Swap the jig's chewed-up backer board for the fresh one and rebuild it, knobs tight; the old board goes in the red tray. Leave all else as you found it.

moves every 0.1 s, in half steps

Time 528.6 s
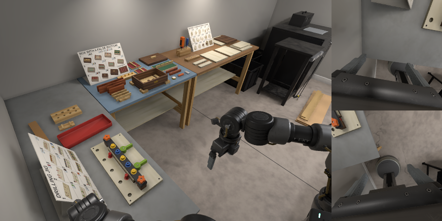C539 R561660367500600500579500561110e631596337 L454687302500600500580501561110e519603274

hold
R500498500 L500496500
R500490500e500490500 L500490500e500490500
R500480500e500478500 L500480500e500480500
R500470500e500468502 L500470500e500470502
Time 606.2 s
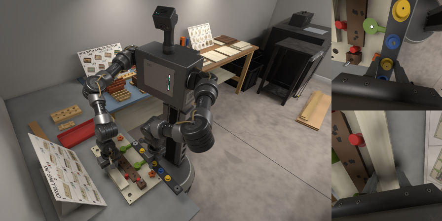C539 R435733399500600500425500434048e415632449 L493721400500600500575500566040e533621366

hold
hold
R502500502
hold
hold
R500500502500500500511
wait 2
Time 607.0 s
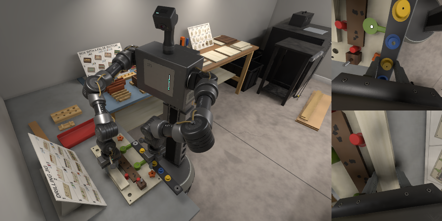C539 R435733400500600500425499434048e415632449 L493721400500600500575500566040e533621366

hold
hold
hold
R502486502
R502462502
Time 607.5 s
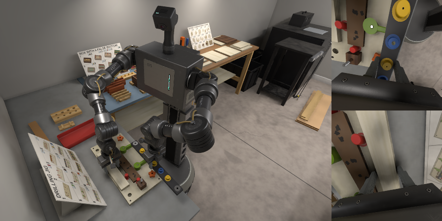C539 R435731400500600500425500434059e415632449 L493721400500600500575500566040e533621366

R517452515
R543464539
R560490553
R560514553e500508500
R543532539e506520498
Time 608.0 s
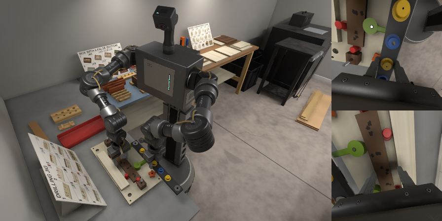C539 R447728410499600500425499434059e412628450 L493721400500600500575500566040e533621366

R521540520e508524499
R506534506e508524497
R498516500
hold
hold
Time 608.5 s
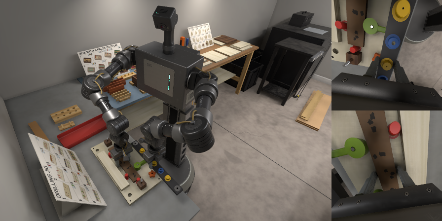C539 R448733412500600500425500434059e413632450 L493721400500600500575500566040e533621366

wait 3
R500498500
R500498500
hold
hold
R500500500500500500460
R500500500500500500460
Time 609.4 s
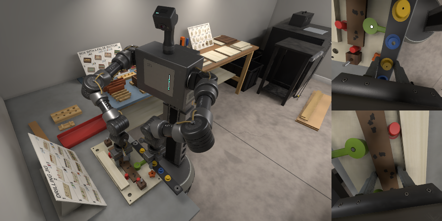C539 R448733411500600500425500434059e413632450 L493721400500600500575500566040e533621366

R500500502500500500460
R500498502500500500460
R500498502500500500490
R500498500500500500490
R500484500500500500490
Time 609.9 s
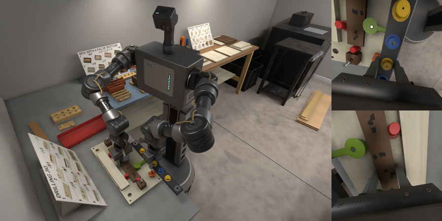C539 R448733411500600500425500434047e413632450 L493721400500600500575500566040e533621366

R500456502
R500430504
R497418508
R484422521500490500500
R467436542500474500500e454440529
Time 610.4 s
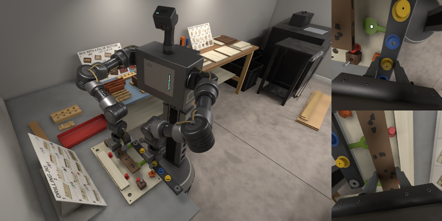C539 R446715414499600499429499430047e408620452 L493721400500600500575500566040e533621366

R451458562500460500500e437450541
R438482578502452500500e430468549
R434496583502448500500e426478557
R431500585502448500500e427484561
R433500585502448500500e433484563
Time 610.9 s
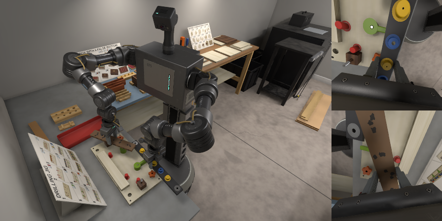C539 R429711435499600500467500405047e390611466 L493721400500600500575500566040e533621366

R431500587500448500500e432484571
R435500585500450500500
R433500585502448500500
R433500585502448500500
R433500585500448500500
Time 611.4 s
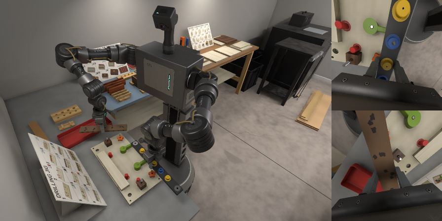C539 R411711458500600500516500401047e372608487 L493721400500600500575500566040e533621366

R434500583500448500500
R433500585500448500500e452514611
R433500585500448500500e457518619
R433500585502450500500
R442498574502456500500
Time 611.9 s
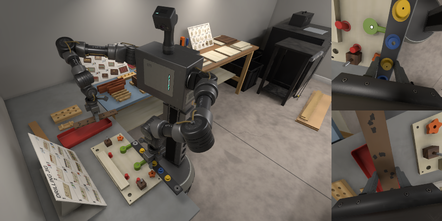C539 R393711481500600500560500420047e360611518 L493721400500600500575500566040e533621366

R456500557500464502500e485518587
R473500534500478502500e489522561
R489500515
R498498504500498500500
hold
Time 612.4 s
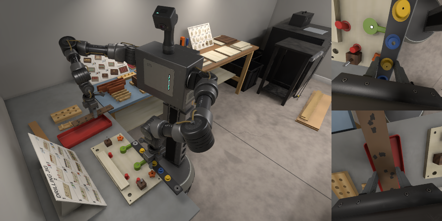C539 R388711487500600500571500429047e357615532 L493721400500600500575500566040e533621366

hold
hold
R481512481
R461528461
R448542448
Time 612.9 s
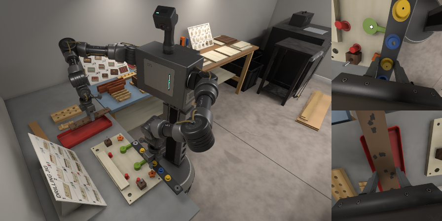C539 R384714483500600500571500429047e357616530 L493721401500600500575500566040e533621366

R442552441
R453570454
R472582472e503546460
R487574489
R496556498
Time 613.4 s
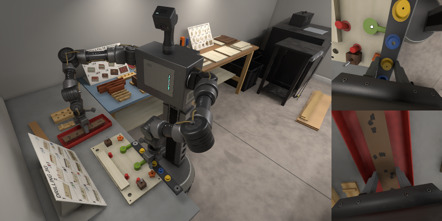C539 R373734473500600500571500429047e358627520 L493721400500600500575500566040e533621366

R502530500
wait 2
R500500502
hold
R500500502500500500515
hold
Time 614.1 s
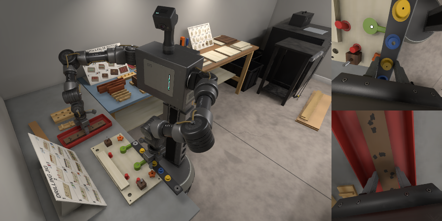C539 R374737473500600500571500429047e358630519 L493721400500600500575500566040e533621366

hold
hold
hold
hold
R500486500 L500490500
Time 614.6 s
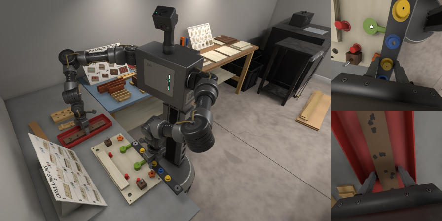C539 R374737473500600500571500429062e358630519 L493721400500600500575500566040e533621366

R500458500 L500480500
R498432502500510500500 L500474502
R494416504500528500500 L502472502
R477418508500548500500 L502472500
R453432514500562500500e499460534 L500474500
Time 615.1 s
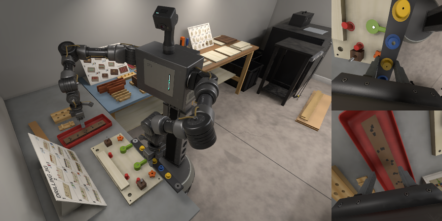C539 R370718474500600499550500413062e358620525 L493715400500600500575500566040e534617366

R430452523502568500500 L498482502
R414468528502568500500
R406478529500566500500
R401480531500568500500 L500496500
R403478531500568500500
